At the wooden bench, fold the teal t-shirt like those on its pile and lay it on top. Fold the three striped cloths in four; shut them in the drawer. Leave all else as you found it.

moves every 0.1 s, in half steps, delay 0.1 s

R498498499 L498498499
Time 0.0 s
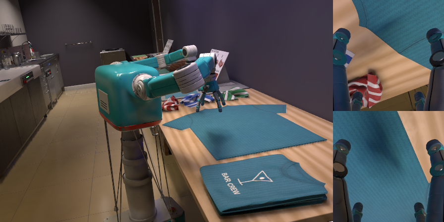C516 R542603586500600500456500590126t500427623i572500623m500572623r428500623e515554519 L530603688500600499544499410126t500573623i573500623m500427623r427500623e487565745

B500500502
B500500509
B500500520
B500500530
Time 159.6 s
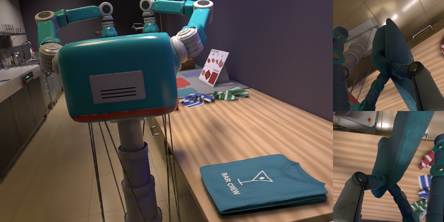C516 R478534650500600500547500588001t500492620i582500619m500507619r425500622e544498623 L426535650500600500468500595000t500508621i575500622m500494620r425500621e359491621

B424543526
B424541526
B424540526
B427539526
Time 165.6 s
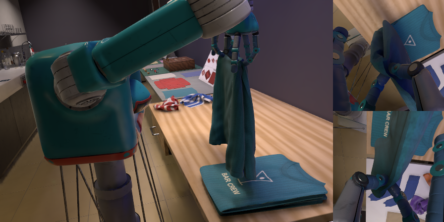C516 R546534448500600500589500454001t500492620i582500619m500506619r425500622e520498382 L546535501500600500594500534000t500508621i575500622m500494620r425500621e517491567

hold
hold
B500500500
hold
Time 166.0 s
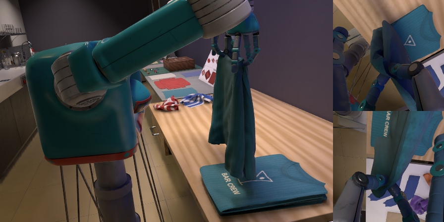C516 R546534448500600500589500454001t500492620i582500619m500506619r425500622e520498382 L546535501500600500594500534000t500508621i575500622m500494620r425500621e517491567

hold
R501498507500498500500 L499496506500498500500
L503500511
hold
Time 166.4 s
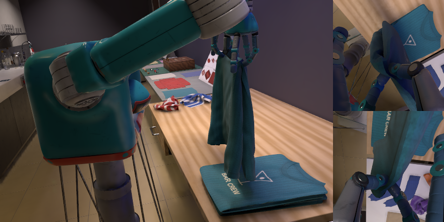C516 R546534449499600500589501454001t500492620i582500620m500506619r425500622e519498382 L546536501500600500594500534000t500508621i575500622m500495620r425500621e516491567

R490494493 L491494495
R493496492 L497496494
R500498496500502500500 L502498496500502500500
L503498499
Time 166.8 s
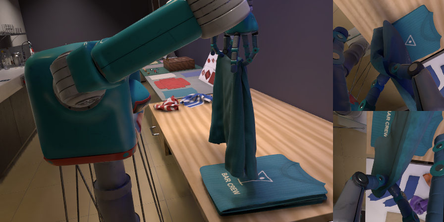C516 R546534448500600500589500454001t500492620i582500620m500506619r425500622e520498382 L546535501500600500594500534000t500508621i575500622m500495620r425500621e516491567

hold
hold
R496496500
hold
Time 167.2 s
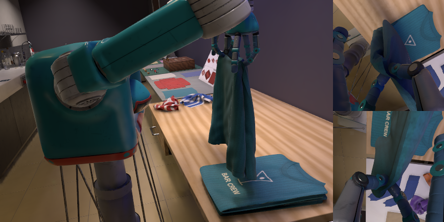C516 R546534448500600500589500454001t500492620i582500620m500506619r425500622e520498382 L546535501500600500594500534000t500508621i575500622m500495620r425500621e517491567

hold
hold
hold
hold
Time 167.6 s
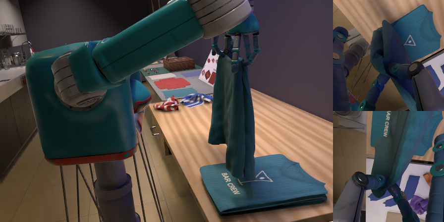C516 R546534448500600500589500454001t500492620i582500620m500506619r425500622e520498382 L546535501500600500594500534000t500508621i575500622m500495620r425500621e517491567

hold
hold
hold
hold
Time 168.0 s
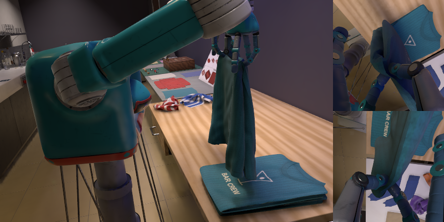C516 R546534448500600500589500454001t500492620i582500620m500506619r425500622e520498382 L546535501500600500594500534000t500508621i575500622m500495620r425500621e517491567

hold
hold
hold
hold
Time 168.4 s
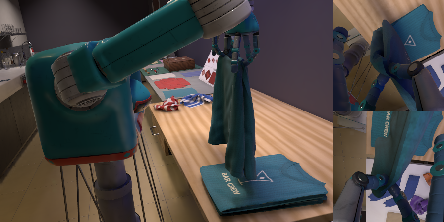C516 R546534448500600500589500454001t500492620i582500620m500506619r425500622e520498382 L546535501500600500594500534000t500508621i575500622m500495620r425500621e517491567

hold
hold
hold
R507496499499498497500 L503496499499498497500
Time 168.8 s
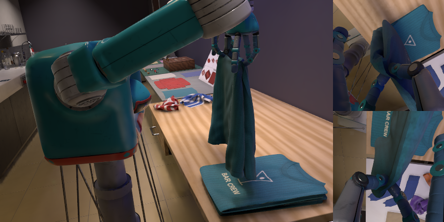C516 R546534448500600500589500454001t500492620i582500620m500506619r425500622e520498382 L546535501500600500594500534000t500508621i575500622m500495620r425500621e517491567

R517496498500498496500 L510496498501498494500
R527496496502498492500 L520496497502498492500
R532496494501496489500 L525496495500496491500
R537496495499496488500 L528496494499496488500
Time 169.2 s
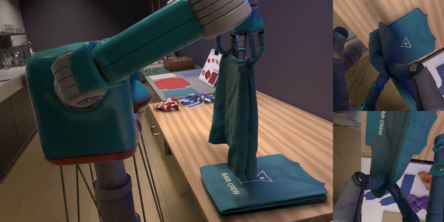C516 R551534448504600501590497456001t500492620i582500620m500506619r425500622e520498382 L550535500504600501593496535000t500508621i575500622m500495620r425500621e517491566

R540494496499496488500 L529496497499496488500
R540494496502496488500 L530496498501496489500
R540496496502496488500 L531496496501496489500
R541496495499496488500 L531496496500496487500
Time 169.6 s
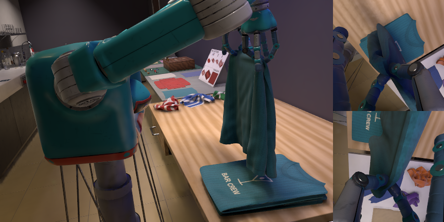C516 R560533447512599501590489459001t500492620i582500620m500506619r425500622e521499383 L557535500512599501592488538000t500508621i575500622m500495619r425500621e517491564

R542496497499496488500 L532496499500496487500
R540496501500496487500 L534496500501494489500
R539496498502496488500 L532496499501496489500
R540496496502496488500 L533496497500496487500
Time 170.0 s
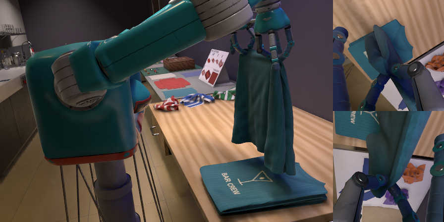C516 R570533447521598502590482462001t500492620i582500620m500506619r425500622e522499385 L565535499520598502589481541000t500508621i575500622m500495619r425500621e518491561

R541496499500496487500 L534496500500496487500
R539496503500496487500 L535496503502496488500
R539496503500496487500 L535498503501496489500
R540496501501496489500 L535498503499496488500
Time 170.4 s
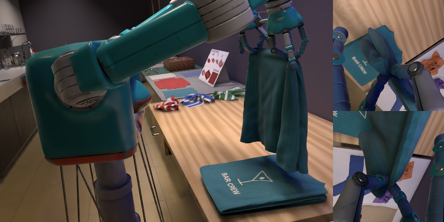C516 R580533447529596504590474464001t500492620i582500620m500507619r425500622e523500387 L573535499529596504586472544000t500508621i575500622m500495619r425500621e519491559

R539498503501496489500 L537498503499496488500t500476480
R540498505501498489500 L536496505501498489500
R541496504500500491500 L537496503502500492500
R541496504500500491500 L538496504502500492500
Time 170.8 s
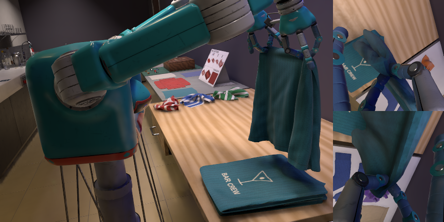C516 R589533448536593505588468466001t500492620i582500620m500507619r425500622e524502390 L582535500536593505582466545000t500508621i575500622m500495619r425500621e520492557

R540496505502500492500 L540498505499500493500
R540496505502500492500 L540498505499500493500
R540496505502500492500 L540496505501500494500
R540498505499500493500 L540496505502500492500
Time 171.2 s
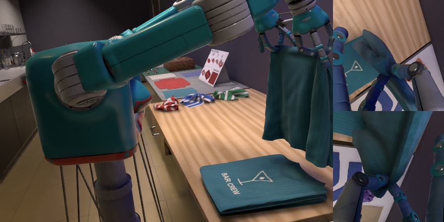C516 R599533449541591506587464466001t500492620i582500620m500507619r425500622e526503396 L591535501540591505581462545000t500508621i575500622m500495619r425500621e522494553

R540498505499500493500 L540496505500500491500
R540498505502500492500 L539498507499500493500
R540498505502500492500 L539498507501500494500
R538498504500502491500 L540498505502500492500
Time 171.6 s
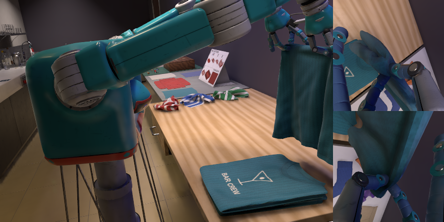C516 R608534451545589507585460466001t500492620i582500620m500507619r425500622e527504405 L601535503545589506579458545000t500508621i575500622m500495619r425500621e523497549

R538498504501502489500 L540498505501500489500
R536500505502500488500 L536500505500500487500
R528504503500500487500 L529504504503500486500
R511518501500500491500 L512518502
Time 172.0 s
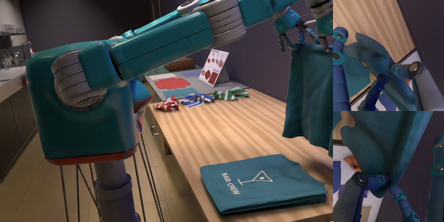C516 R617534452552585507581454465001t500492620i582500620m500507619r425500622e527506414 L609536504552585507575451544000t500508621i575500622m500495619r425500621e524500544

R494532499 L496532500500498496500
R486538497 L486538501m500530472
R483538498 L482538500
R480536499 L480538499
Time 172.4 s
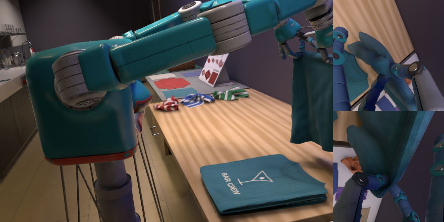C516 R616542452554584507580452465001t500492620i582500620m500507619r425500622e528510408 L609543504554584508573448544000t500508621i575500622m500495619r425500621e525502547

R479536498 L480536499
R477534497 L479534498499500502500
R473532495501500503500 L474532498
R468528497 L470530498501500503500
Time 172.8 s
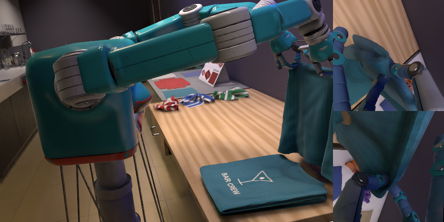C516 R612550451554584507580452465001t500492620i582500620m500507619r425500622e528513401 L605552503554584507574449544000t500508621i575500622m500495619r425500621e526504551

R465528497501500503500 L465526497
R464524495499500502500 L463524497501500503500
R463522494498500504500 L463522497
R460520495 L462520496499500502500e497496514
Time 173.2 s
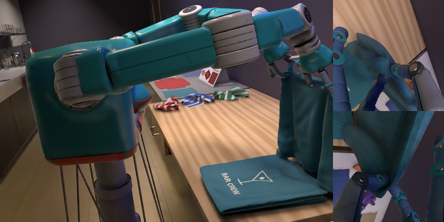C516 R606556450553585507581453465001t500492620i582500620m500507619r425500622e528515393 L599558502552585508575450544000t500508621i575500622m500495619r425500621e525505555

R460518495501500503500 L459518496498500504500e497496514
R457514495 L457516495e497498514
R457512495501500503500 L459514496501500503500e496496512
R462510496 L461510497
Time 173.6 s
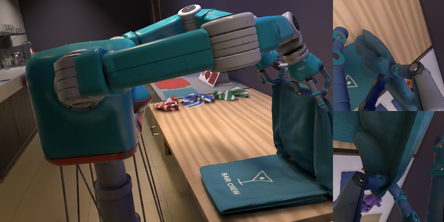C516 R597561449551586507582454465001t500492620i582500620m500507619r425500622e527515387 L590563501551586507576452544000t500508621i575500622m500495619r425500621e525505558

R466508496499500502500 L464506495
R472504497499500502500 L472504497499500502500
R479500498 L482502500
R489498499 L490500502
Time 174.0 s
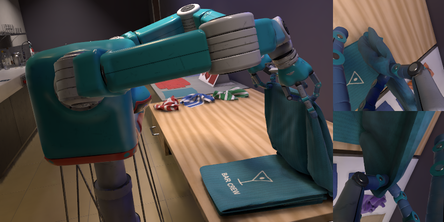C516 R591564448550586507582455465001t500492620i582500620m500507619r425500622e525515383 L583565500550587507576453544000t500508621i575500622m500495619r425500621e524504560

hold
L497496501
hold
hold
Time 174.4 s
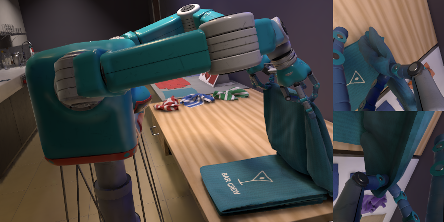C516 R590564448550587507582455465001t500492620i582500620m500507619r425500622e525515382 L583565500549587507576453545000t500508621i575500622m500495619r425500621e524504560

hold
hold
hold
hold
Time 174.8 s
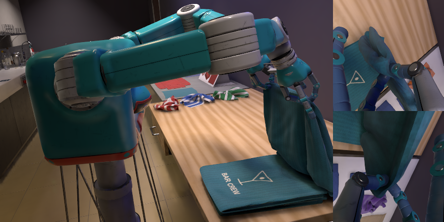C516 R590564448550587507582455465001t500492620i582500620m500507619r425500622e525515382 L583565500549587507576453545000t500508621i575500622m500495619r425500621e524504560

hold
hold
hold
R490500497 L491500500
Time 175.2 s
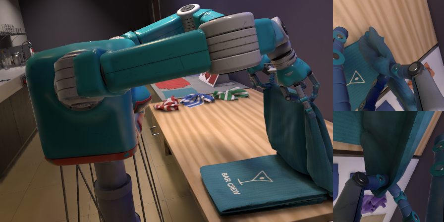C516 R590564448550587507582455465001t500492620i582500620m500507619r425500622e525515382 L583565500549587507576453544000t500508621i575500622m500495619r425500621e524504560

R483504498 L483506498
R477510497499500502500 L477510497
R472512497 L472512497501500503500
R469514495501500503500 L470514498
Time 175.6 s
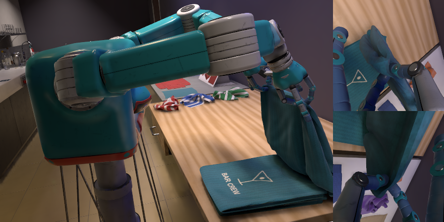C516 R587565448549587507583456465001t500492620i582500620m500507619r425500622e525516381 L580567500550587507576453544000t500508621i575500622m500495619r425500621e524504561

R467516494 L468516497
R468516497 L468516497499500502500
R468516497499500502500 L468516497
R469516495 L468516497
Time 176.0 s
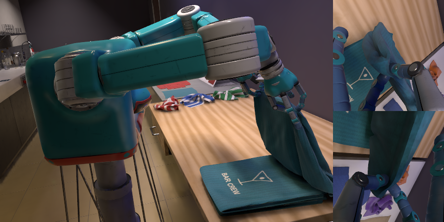C516 R580570447548587507583457465001t500492620i582500620m500507619r425500622e524517377 L573571499548588506577455544000t500508621i575500622m500495619r425500621e524505562

R469516495499500502500 L468516497501500503500
R466516496 L468516497
R468516497501500503500 L468518497
R468516497 L470518498
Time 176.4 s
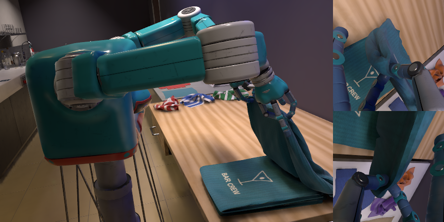C516 R573574446547588507584458466001t500492620i582500620m500507619r425500622e523518375 L566576498547588506578456544000t500508621i575500622m500495619r425500621e524506562

R469518495 L470516498499500502500
R469518495499500502500 L470518498
R470518498 L470518498501500503500e502502496
R470518498499500502500 L470518498
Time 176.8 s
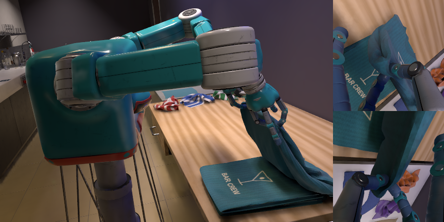C516 R567579445546589507584459466001t500492620i582500620m500507619r425500622e522520372 L560580497546589506578457545000t500508621i575500622m500495619r425500621e525508562

R469516495 L469516495
R469516495501500503500e497502494 L469518495499500502500
R470518498 L470520498
R470518498499500502500 L471520498499500502500
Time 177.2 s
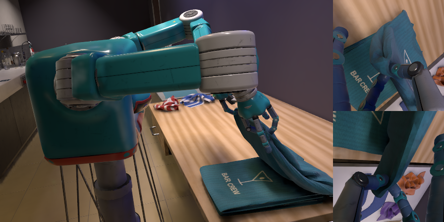C516 R561583444545589507585460466001t500492620i582500620m500507619r425500622e521521371 L554585496545589506579458545000t500508621i575500622m500495619r425500621e525509560

R469520495499500502500 L471518498
R471518496 L470518498501498503500
R471518496499500502500 L471520496
R471520496 L472520497
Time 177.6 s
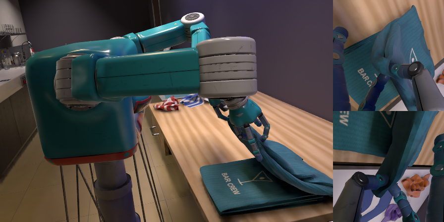C516 R555588443544590506585461466001t500492620i582500620m500507619r425500622e521524369 L548590495543590506579459545000t500508621i575500622m500495619r425500621e526512559

R470520498501500503500 L470520498499502502500
R470520498 L470520498
R471520496499500502500 L472520497501500503500
R471520496499500502500 L472520497e504510484
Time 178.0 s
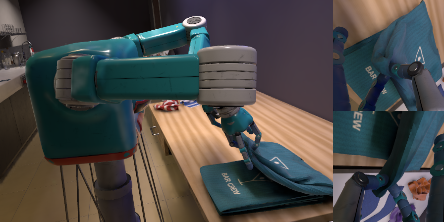C516 R549593442542590506586462466001t500492620i582500620m500507619r425500622e521527368 L542595495542591505580460545000t500508621i575500622m500495619r425500621e527515558

R471520496 L472520497499500502500
R475518496499500502500 L474518498499500502500
R477514497 L476516499
R483512498 L483512498
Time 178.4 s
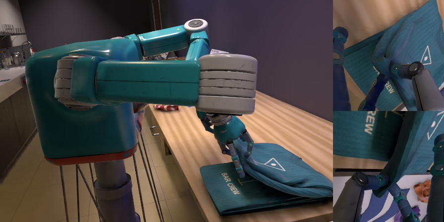C516 R544598442541591506586463466001t500492620i582500620m500507619r425500622e520530368 L536600494541591506581461545000t500508621i575500622m500495619r425500621e528518555

R488508498501500503500 L489506499
R492502498 L493502501
hold
hold
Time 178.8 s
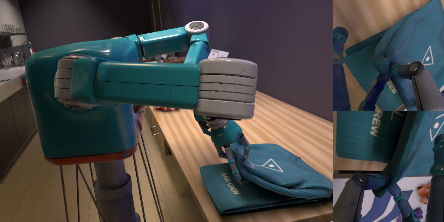C516 R542600441540591506587464466001t500492620i582500620m500507619r425500622e520532368 L534601493541591506581461545000t500508621i575500622m500495619r425500621e528520554

hold
hold
hold
hold
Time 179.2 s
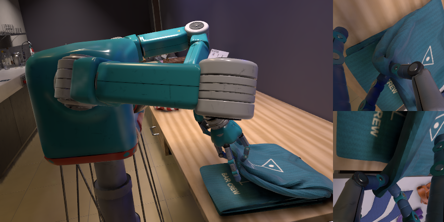C516 R542600441540592506587464466001t500492620i582500620m500507619r425500622e520532368 L534601493541591506581461545000t500508621i575500622m500495619r425500621e528520554

hold
R494502499 L494502499
R489506499 L488508498
R483512498 L483512498
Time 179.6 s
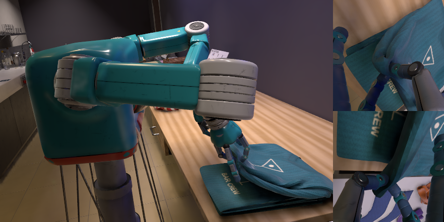C516 R541600441540591506587464466001t500492620i582500620m500507619r425500622e520532368 L534602493541591506581461545000t500508621i575500622m500495619r425500621e528521554

R480516496 L481516497
R478518495 L480518496
R478520495 L480520496
R480520496 L480520496
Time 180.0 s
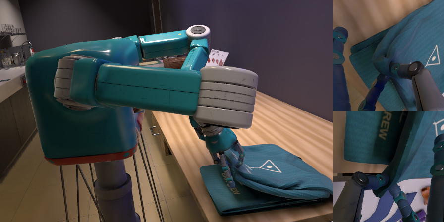C516 R538604440540591506587464466001t500492620i582500620m500507619r425500622e520535367 L530606493541591506581461545000t500508621i575500622m500495619r425500621e529524552

R480520496 L479520498
R480520496 L480522499
R479522498 L481522497e501514485
R479522498 L481520497e499518484
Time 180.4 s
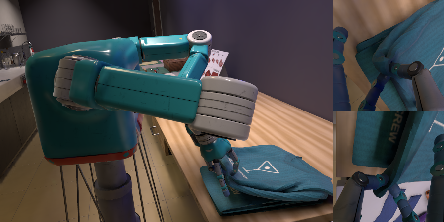C516 R534609440540591506587464466001t500492620i582500620m500507619r425500622e519539367 L526611492540591505581462545000t500508621i575500622m500495619r425500621e529529549

R480522496 L481520497e499522488
R480522496 L480522499e499522488
R480522496 L480524499
R481522497 L481522497
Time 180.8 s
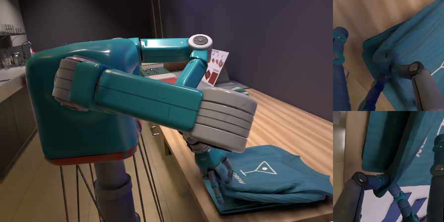C516 R529616439540591506587464466001t500492620i582500620m500507619r425500622e518544367 L522617491541591506581461545000t500508621i575500622m500495619r425500621e529533546

R483520498 L481522497
R483520498e498514504 L482520500
R483518498 L485518499
R489512499 L489514499
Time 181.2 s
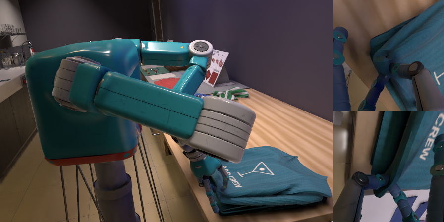C516 R526621438540591506587464466001t500492620i582500620m500507619r425500622e517548367 L519622490541591505581461545000t500508621i575500622m500495619r425500621e529538544

R492508498 L493508501
L496502500
hold
R498498499
